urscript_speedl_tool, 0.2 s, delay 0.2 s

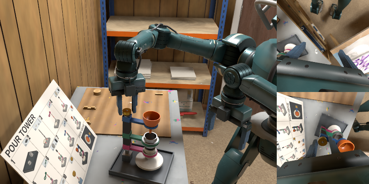R -32 525 821, 0 100 0, 96 0 29, 37. L 279 556 726, 0 100 0, 60 0 -80, 110. Base. Camera 754, 1 49 87, 100 -1 0

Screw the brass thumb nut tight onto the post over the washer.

speedl(in_tool([0.001, -0.002, -0.001, 0.01, 0.00, -2.23]), a=5) # right
rq_move(170) # right
speedl(in_tool([0.000, 0.000, 0.000, 0.00, 0.00, 0.00]), a=5) # left
rq_move(0) # left
set_base([0.000, 0.000, 0.00])
